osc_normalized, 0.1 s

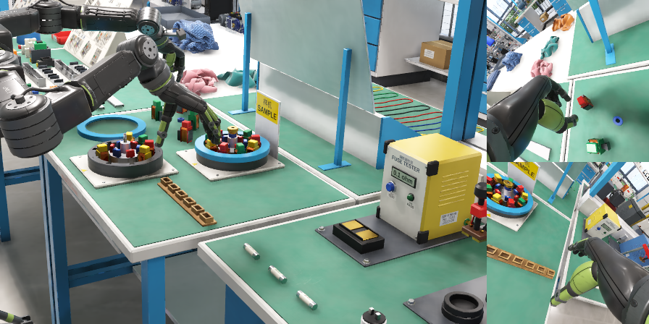R 382 -401 191, 0 0 -100, 99 -16 0, 96, tips 15 -12 123, 21 106 124, 4 106 125, -13 107 122, -28 104 102. L 673 279 111, -2 0 -100, -87 -49 1, 19, tips 15 -23 124, 15 -70 125, 6 -44 74, -10 -40 66, -21 -39 60. Base. Camera -258 -1698 733, 48 79 -38, 86 -51 3

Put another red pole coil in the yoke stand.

[0.001, -0.002, -0.001, 0.000, 0.000, 0.000, -1.00, 0.000, 0.000, 0.000, 0.000, 0.000, 0.000, 0.000, 0.000, 0.000, 0.000, 0.000, 0.000, 0.000, 0.000, 0.000, 0.038, -0.006, -0.051, 0.000, 0.000, 0.000, 0.62, 0.000, 0.000, 0.000, 0.000, 0.000, 0.000, 0.000, 0.000, 0.000, 0.000, 0.000, 0.000, 0.000, 0.000, 0.000, 0.000, 0.000, 0.000]
